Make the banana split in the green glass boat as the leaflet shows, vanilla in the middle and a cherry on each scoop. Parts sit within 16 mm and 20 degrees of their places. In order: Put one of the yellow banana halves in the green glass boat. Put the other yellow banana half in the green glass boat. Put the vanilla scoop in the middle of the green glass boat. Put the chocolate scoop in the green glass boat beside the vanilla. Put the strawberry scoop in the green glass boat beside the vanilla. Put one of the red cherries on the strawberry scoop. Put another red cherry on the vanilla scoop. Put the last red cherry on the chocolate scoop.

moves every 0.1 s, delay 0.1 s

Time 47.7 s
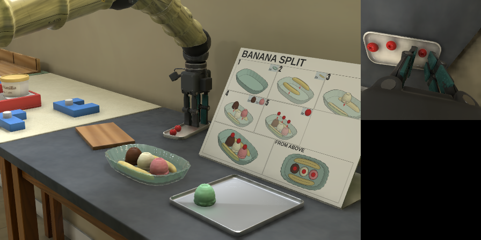C517 R510613622500600500566500575029e466510520

R500500500500500500487
hold
hold
hold
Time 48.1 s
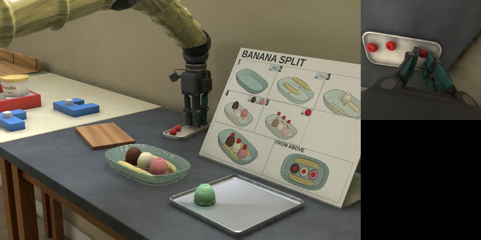C517 R510614622500600500566500575018e466510520

hold
R500499500500500500497
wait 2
R499490499
R499480499
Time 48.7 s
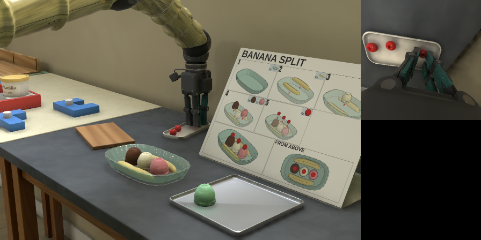C517 R510613622500600500566500575018e466510520

R499468496e502477492
R498462490e504467486
R496462477e505452477
R492469463e507445470
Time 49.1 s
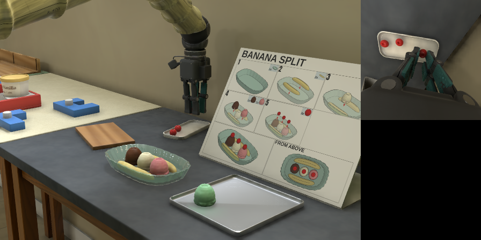C517 R510601620500600500566500575018e466500517

R490480453e507446465
R489489448e506451464
R489496447e506458464
R489498447e505463465
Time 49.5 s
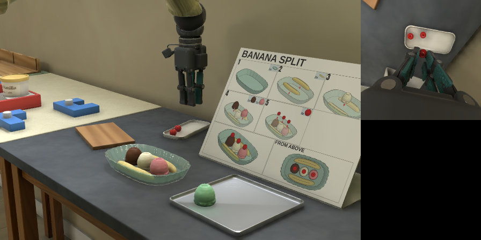C517 R505592602500600501566499575018e469477503

R489500446e503467467
R488500446e502469467
R489500446e501471467
R489500446e500473468
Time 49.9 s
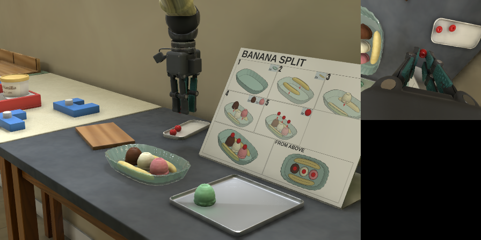C517 R500592579500600501566499575018e470461488

R489500447e499475469
R489500447e498476469
R488500447e497478469
R489500447e497480470
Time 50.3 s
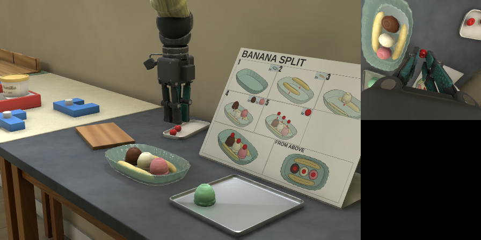C517 R495592556500600501566499575018e469450474

R490502451e497483473
R491503457e497486478
R492505464e498490483
R493507471e499494489
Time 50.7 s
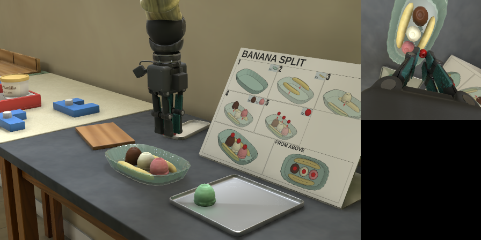C517 R491593535500600501566499575018e468442462

R496508480e500498495
R497508488e501500499
R499505495
hold
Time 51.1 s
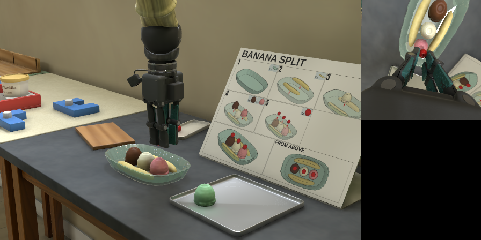C517 R488596525500600500566500575018e467440459

hold
hold
R499506500
R499513500
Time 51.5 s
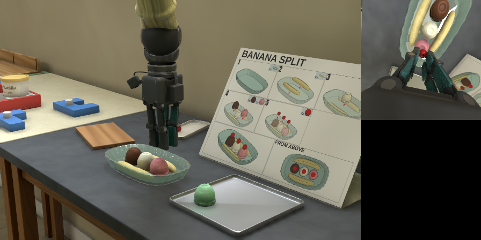C517 R488597525500600500566500575018e468440459

R499515500
R499513501
R499510500
R500507500500500500512
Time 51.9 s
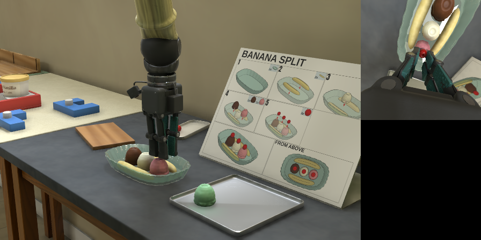C517 R488603525500600500566500575018e469443463

hold
hold
hold
hold
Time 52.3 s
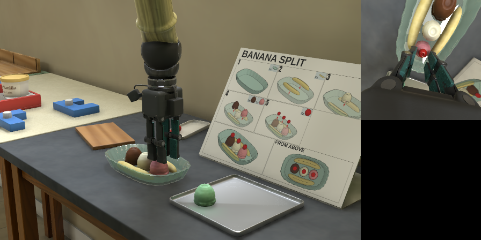C517 R488604525500600500566500575030e469444465

hold
R500491502e499496493
R501482506e497493490
R502480519500499499500e497496497
R504485535500497500500e500504508
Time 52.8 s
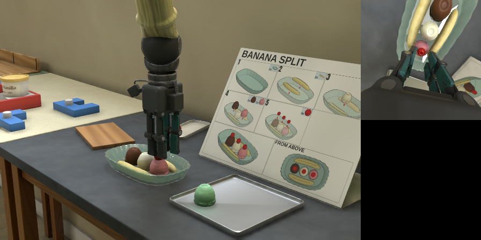C517 R489599527500600500566500575030e468442463

R506492547500495500500e504513518
R507496553500493500500e507518523
R507498554500492500500e507522526
R506499555500491500500e507524528
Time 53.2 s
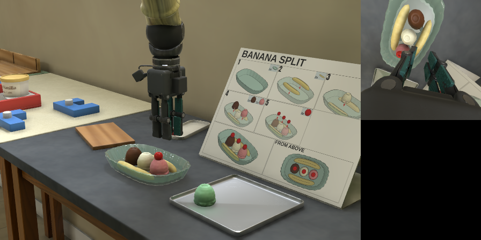C517 R491596544500600500561500579030e470447469

R506500555501491500500e506525528
R507501555501492500500e505526528
R507501554501492500500e503528529
R507500554501492499500e502529530
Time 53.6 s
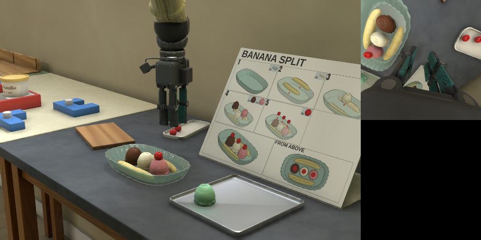C517 R494595568499600499550501587030e472458481

R506501555501492499500
R506502554501492500500
R507505550501492500500
R506507545501493499500
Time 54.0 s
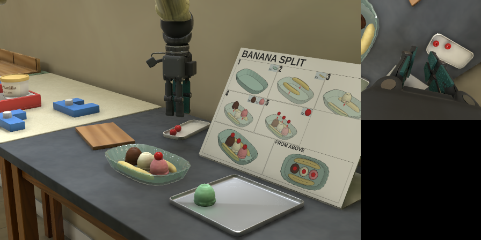C517 R497596591499600499539501592030e473472495

R504510536501495499500e497531524
R503513527501496499500e500529519
R503514517501497499500
R502512509
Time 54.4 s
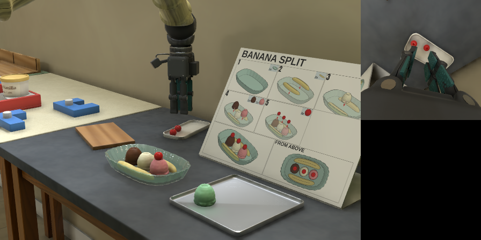C517 R499600608499600499531501595030e472486506

R500507503
hold
hold
hold
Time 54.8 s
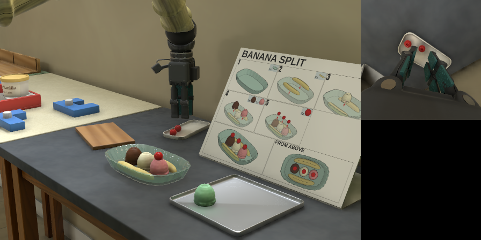C517 R500603610500600500530500595030e471489508

R500507500
R500515500
R500520500
R501519500
